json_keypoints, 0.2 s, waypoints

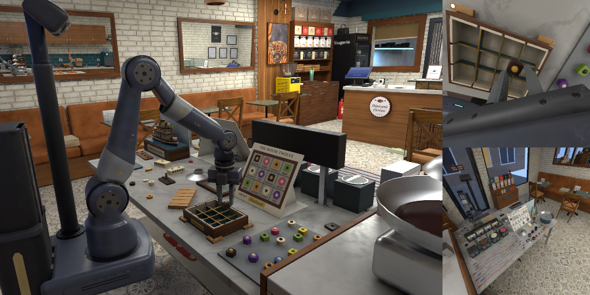R 445 2 94, 0 0 -100, 74 -68 0, 30. Base. Camera 19 -913 561, 40 88 -26, 91 -42 -3
{"arm": {"points": [445.1, 2.2, 213.6, 426.5, 18.8, 93.5, 463.5, -15.3, 93.6]}, "base": [0.0, 0.0, 0.000]}

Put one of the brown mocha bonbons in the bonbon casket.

{"arm": {"points": [441.9, 54.2, 211.3, 422.5, 70.0, 91.4, 461.2, 39.5, 91.2]}, "base": [0.1, -0.2, 0.000]}
